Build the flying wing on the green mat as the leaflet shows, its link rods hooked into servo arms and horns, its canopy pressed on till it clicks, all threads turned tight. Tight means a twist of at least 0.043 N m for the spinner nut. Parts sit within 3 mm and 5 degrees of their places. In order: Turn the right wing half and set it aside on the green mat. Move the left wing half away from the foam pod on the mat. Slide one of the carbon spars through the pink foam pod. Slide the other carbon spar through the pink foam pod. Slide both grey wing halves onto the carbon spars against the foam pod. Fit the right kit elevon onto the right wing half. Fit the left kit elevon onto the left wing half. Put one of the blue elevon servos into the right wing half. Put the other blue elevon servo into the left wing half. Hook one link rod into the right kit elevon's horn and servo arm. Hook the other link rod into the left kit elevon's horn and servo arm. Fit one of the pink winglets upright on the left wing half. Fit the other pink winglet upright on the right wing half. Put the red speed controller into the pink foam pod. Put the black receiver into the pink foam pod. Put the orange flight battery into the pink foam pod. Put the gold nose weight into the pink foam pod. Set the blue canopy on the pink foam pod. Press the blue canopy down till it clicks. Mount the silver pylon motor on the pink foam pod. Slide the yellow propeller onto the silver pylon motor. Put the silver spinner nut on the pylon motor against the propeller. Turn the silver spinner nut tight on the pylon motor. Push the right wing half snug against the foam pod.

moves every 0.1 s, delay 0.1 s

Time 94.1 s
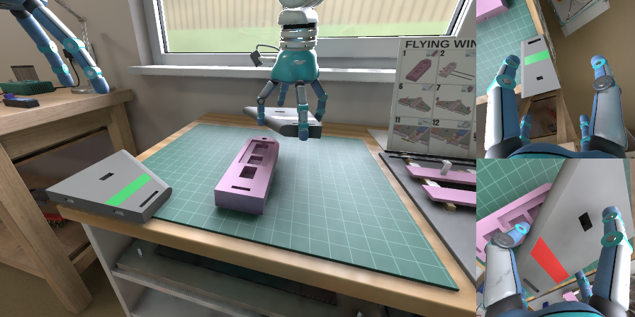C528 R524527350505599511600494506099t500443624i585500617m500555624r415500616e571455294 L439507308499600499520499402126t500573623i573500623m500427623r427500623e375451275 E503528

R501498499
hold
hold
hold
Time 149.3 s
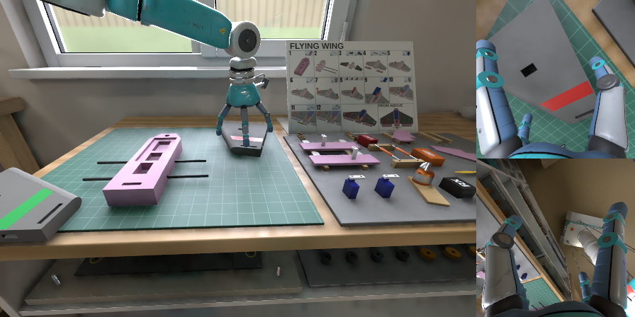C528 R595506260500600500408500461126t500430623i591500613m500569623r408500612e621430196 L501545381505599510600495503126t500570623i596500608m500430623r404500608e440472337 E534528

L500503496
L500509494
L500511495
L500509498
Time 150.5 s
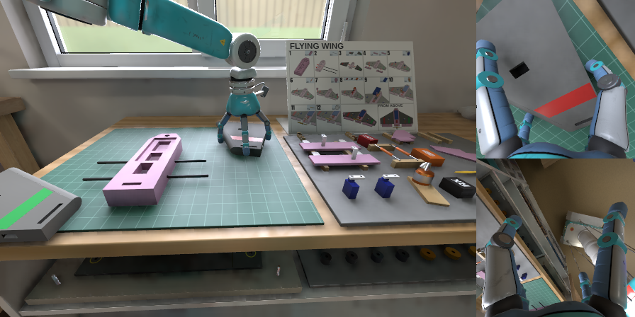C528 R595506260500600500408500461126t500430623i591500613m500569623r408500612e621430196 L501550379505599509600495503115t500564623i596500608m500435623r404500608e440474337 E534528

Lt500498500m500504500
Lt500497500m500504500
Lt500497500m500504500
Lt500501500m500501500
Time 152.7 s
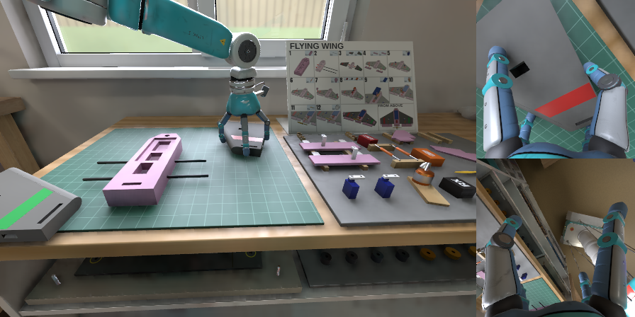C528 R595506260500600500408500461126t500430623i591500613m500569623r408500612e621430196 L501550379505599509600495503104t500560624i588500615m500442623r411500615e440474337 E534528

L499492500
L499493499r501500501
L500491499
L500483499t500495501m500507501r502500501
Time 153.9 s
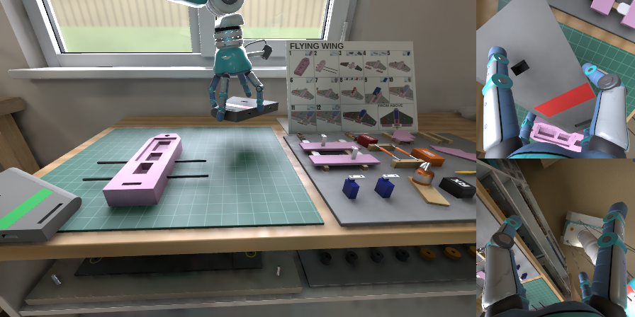C528 R595506260500600500408500461126t500430623i591500613m500569623r408500612e621430196 L495527370510599506590493458101t500558624i588500615m500443624r412500615e426461336 E534528

L486492481500529499500
L486492481500530498500
L486492480501530498500
L485492480501530497500
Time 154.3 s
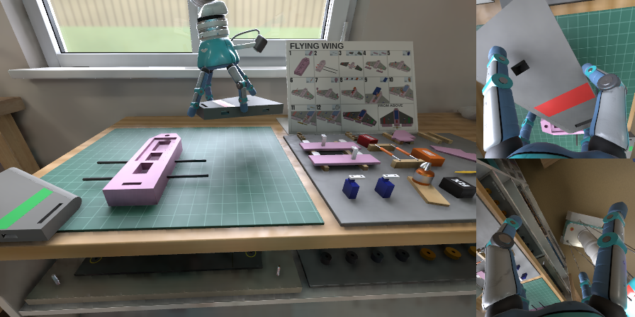C528 R595506260500600500408500461126t500430623i591500613m500569623r408500612e621430196 L489523362514599500563491423101t500558624i588500615m500444624r412500615e416459334 E534528

L485492481501530497500
L486492481501529497500
L486492481502529497500
L486492481502529496500
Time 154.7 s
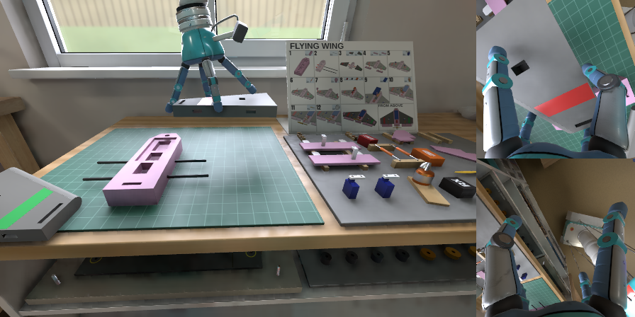C528 R595506260500600500408500461126t500430623i591500613m500569623r408500612e621430196 L483520354517598495522491403100t500558624i588500615m500444624r412500615e408458330 E534528

L487492483501527496500
L490493486501521497500
L493495490501515498500
L496497495500508499500
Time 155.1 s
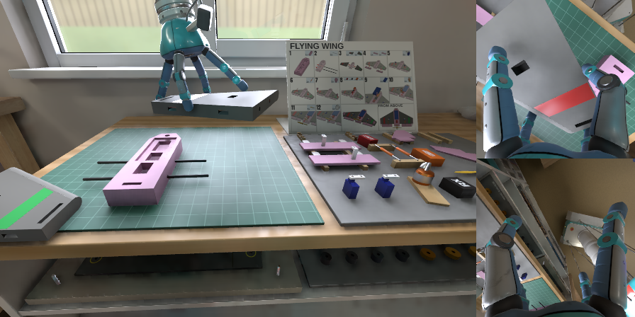C528 R595506260500600500408500461126t500430623i591500613m500569623r408500612e621430196 L478518346520597490484493402100t500558624i588500615m500444624r412500615e401456327 E534528

hold
hold
L500499499
B499500501
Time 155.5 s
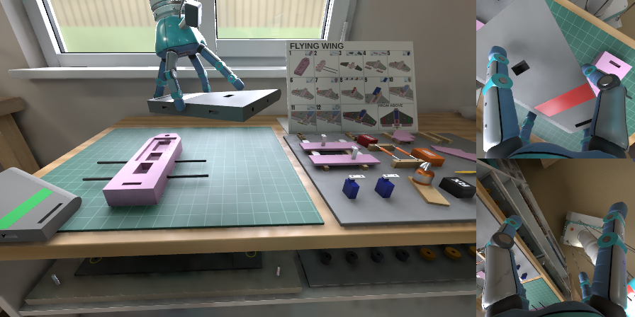C528 R595506260500600500408500461126t500430623i591500613m500569623r408500612e621430196 L477517345520597488477493403100t500558624i588500615m500444624r412500615e400456326 E534528

B494500507
B484500520
B473499536
R496497497501500499500 L496497497 B464500549
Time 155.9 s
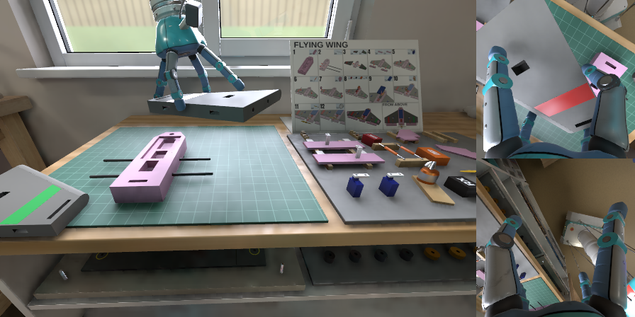C528 R595507260500600500408500461126t500430623i591500613m500569623r408500612e620430195 L477517345520597488477493403100t500557624i588500615m500445624r412500615e399456325 E534528

B456501559
B449501572
R500499500 L499499499 B446501582
R499498500 L498498499 B445502588
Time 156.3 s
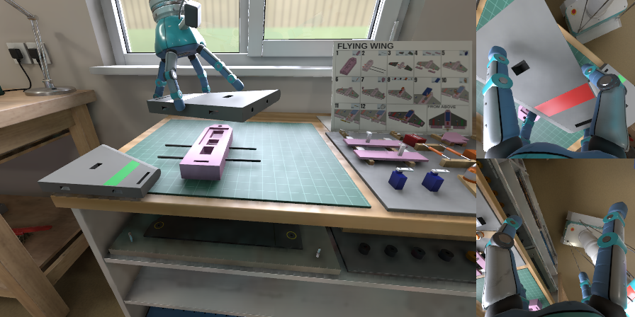C528 R595506260501600501408501461126t500430623i591500613m500569623r408500612e620430196 L477517345520597488477493403099t500557624i588500615m500445624r412500615e399456326 E534528

B447503592
L500499500 B451504591
B457505585
Le501497500 B465506574
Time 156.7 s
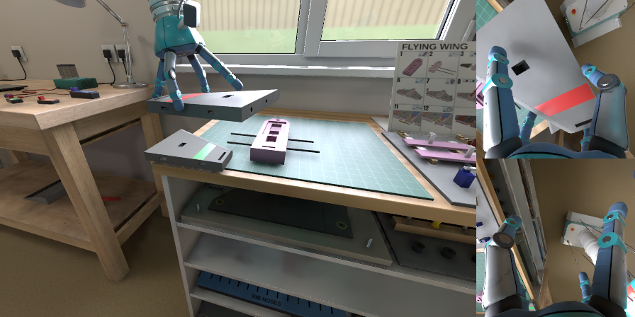C527 R595506260501600501408501461126t500430623i591500613m500569623r408500612e621430196 L477517345520597488477493403099t500557624i588500615m500445624r412500615e399456326 E534528

R501500500 B475507561
L502499501 B486508547
B498509535
R501499501 L502500501 B511509529
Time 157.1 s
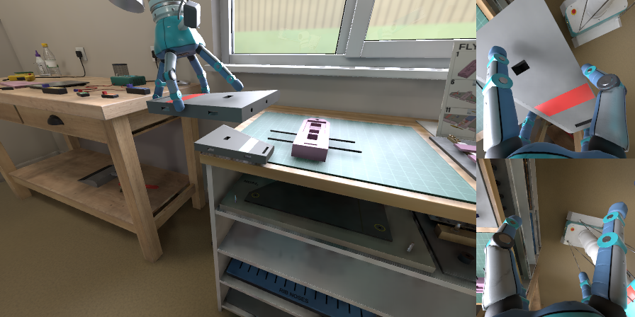C527 R595506260501600501408501461126t500430623i591500613m500569623r408500612e621430196 L477517345520597488477493403099t500557624i588500615m500445624r412500615e400456326 E534528

B524510528
R501500501 L501500502 B536510529
B546510535
B553511545
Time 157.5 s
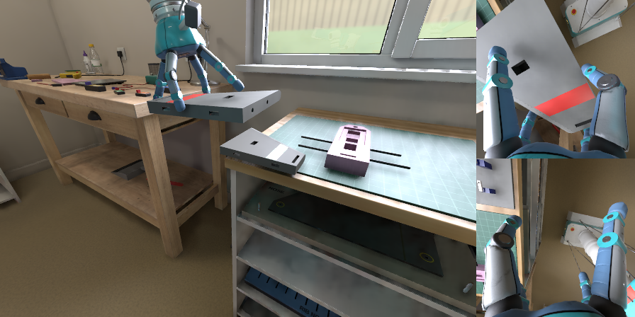C527 R595506260501600501408501461126t500430623i591500613m500569623r408500612e621430196 L477517345520597488477493403099t500557624i588500615m500445624r412500615e400456326 E534528

B557511550
B558513552
B556514548
B551515540
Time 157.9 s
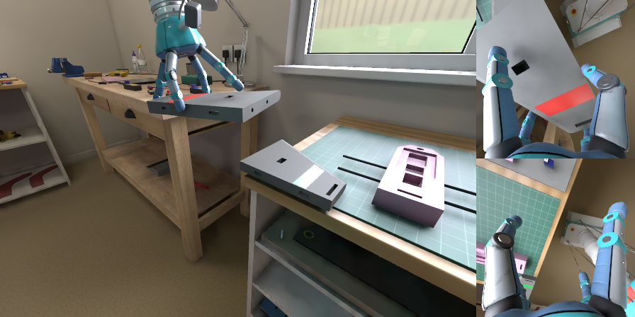C528 R595507260501600501408501461126t500430623i591500613m500569623r408500612e621430196 L477517345520597488477493403099t500557624i588500615m500445624r412500615e400456326 E534528

B544516529
Lt500497500 B535518517
R499498497 L500498498 B523519502
Lm500505500 B511520488
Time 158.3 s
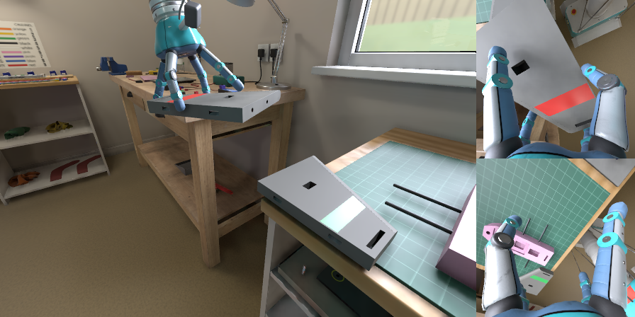C528 R595507260500600500408501461126t500430623i591500613m500569623r408500612e620430195 L477518345520597488477493403098t500557624i588500615m500445624r412500615e399456325 E534528

Lt500497500
hold
R499499501
Lt500496500m500506500
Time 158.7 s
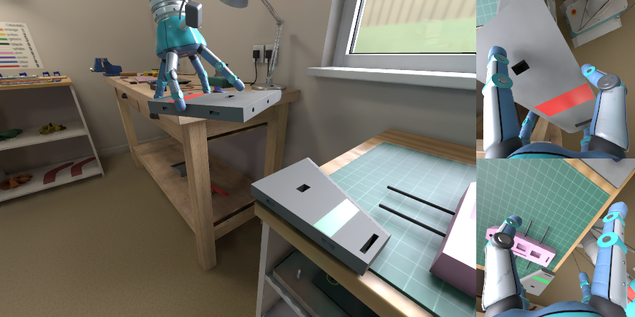C527 R595506260501600501408501461126t500430623i591500613m500569623r408500612e621430196 L477517345520597488477493403098t500557624i588500615m500446624r412500615e400456327 E534528

hold
hold
hold
hold
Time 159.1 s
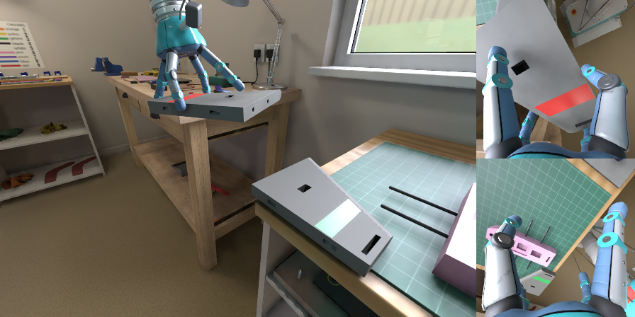C528 R595507260501600501408501461126t500430623i591500613m500569623r408500612e620430196 L477517345520597488477493403097t500556623i588500615m500446624r412500615e400456326 E534528

hold
B500500500 E498500
E481500
E451500
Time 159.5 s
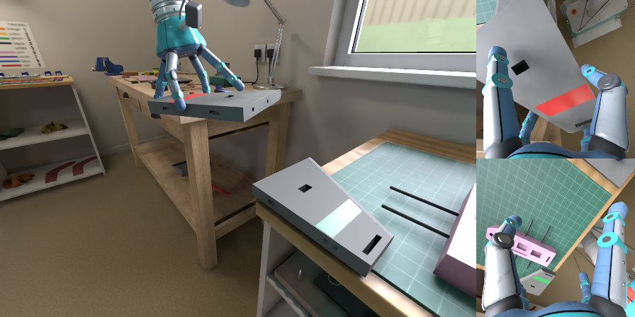C528 R595507260500600501408501461126t500430623i591500613m500569623r408500612e620430195 L477517345520597488477493403097t500556623i588500615m500446624r412500615e399456326 E534528

R501499499 L502499500 E419500
R502500500 E399500
L501498500 E398500
E417500
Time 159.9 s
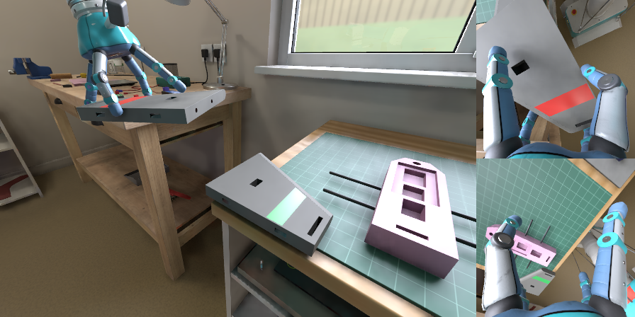C528 R582507285500600501422501437126t500430623i591500613m500569623r408500612e624430229 L446518334522597494505493400096t500556623i588500615m500446624r412500615e376456294 E518528

Lt500495500m500506500 E449500
L499499499
hold
hold
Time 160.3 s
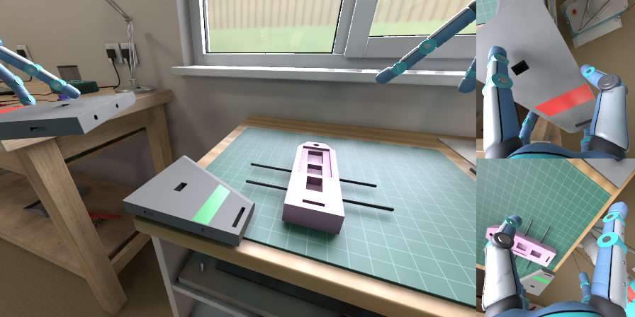C528 R563506306500600501443501418126t500430623i591500613m500569623r408500612e619430265 L418517315523597501532493406096t500555623i588500615m500447623r412500615e362456257 E502528

R499498499
L499499498
R499499500
R498496499 L500500499
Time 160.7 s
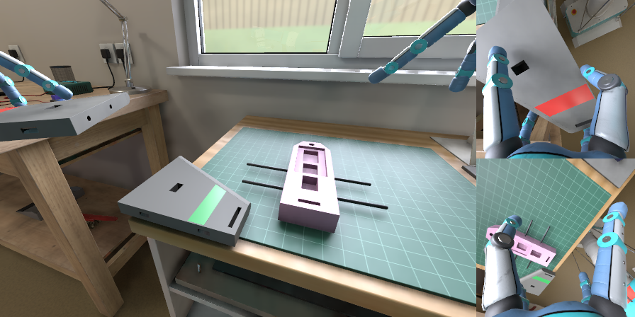C528 R562506306500600501444501417126t500430623i591500613m500569623r408500612e618430266 L417517314523597501533493406095t500555623i588500615m500447623r412500615e362456256 E502528

R495488499 L501505500
R487486501500500501500 L502509501
R469499503 L502510501
R454514504500500502500 L501508501
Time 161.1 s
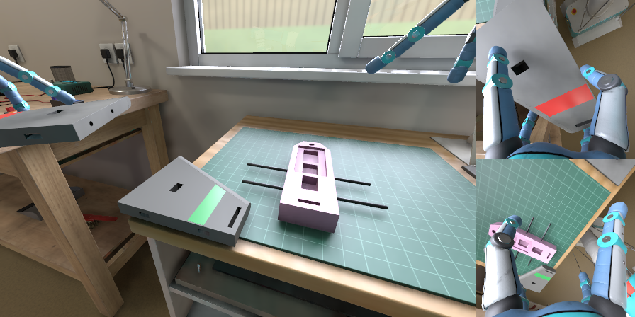C528 R559503307500600501444500417126t500430623i591500613m500569623r408500612e617428267 L417520314523597501533493406095t500555623i588500615m500447623r412500615e362457257 E502528

R446522505500499503500 L500504501
R444523505501499503500e456507532
R443524505501500503500e453509530
R443524505501500503500e453514527
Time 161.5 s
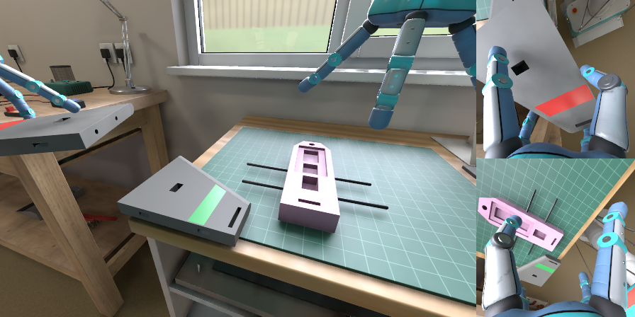C528 R537512309497600501445499417126t500430623i591500613m500569623r408500612e600430280 L418522315523597501533493406095t500555623i588500615m500447623r412500615e362458257 E502528

R443524505500499504500e453519524
R444523505500500504500e452521520
R444523504501500503500e451522516
R445523504501500503500e451523512
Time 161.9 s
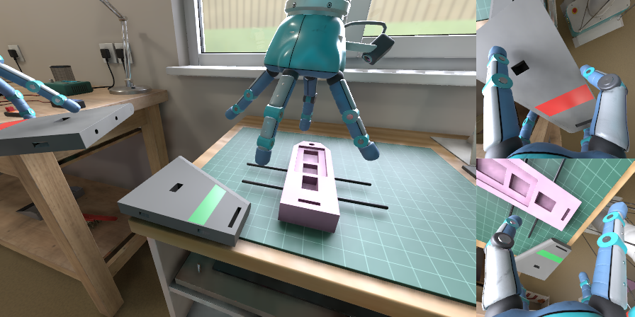C528 R512523311492600501445496416126t500430623i591500613m500569623r408500612e579438290 L418522315523597501533493406094t500555623i588500615m500447623r412500615e362458257 E502528

R447523504501499503500
R455523504501499503500
R468525503
R482525502
